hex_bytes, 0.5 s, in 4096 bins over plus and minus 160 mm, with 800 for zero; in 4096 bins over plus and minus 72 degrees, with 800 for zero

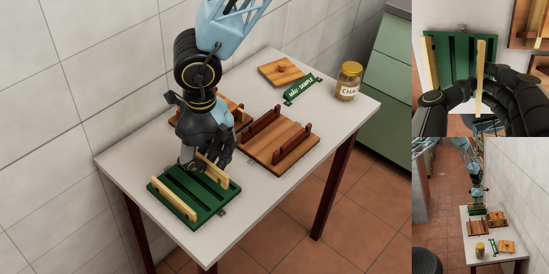R -17 688 578, 3 100 4, 72 -5 70, 3, tips 0 -16 175, 30 10 178, 0 10 178, -30 10 178. Camera 766, -2 73 69, 100 3 0

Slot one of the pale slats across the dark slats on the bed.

75FE6A7047E67FB7FCFFF800800800800800800800800800800800800
